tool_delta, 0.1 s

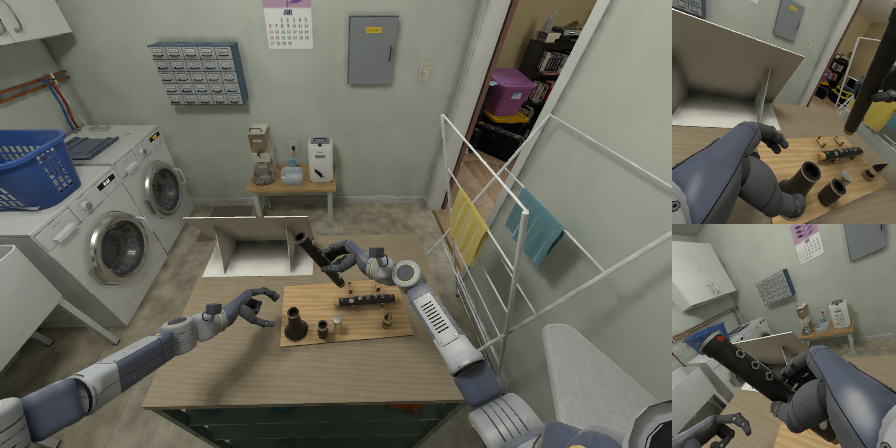R -30 572 475, -89 46 -2, -8 -10 99, 22, tips 14 28 124, 21 65 126, 4 65 125, -13 64 122, -27 60 109. L -183 699 404, 83 56 5, 5 1 -100, 66, tips 15 -6 124, 24 -87 125, 7 -87 125, -10 -41 66, -21 -39 59. Base. Head -5 42. Camera 835, 0 67 74, 100 0 0

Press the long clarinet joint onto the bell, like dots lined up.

R501500500500500500484t502549472i498468485m501484493r501492497l500496499 L497510499515503490501t500501500i500500500m500500500r500500500l500500500 B500500500
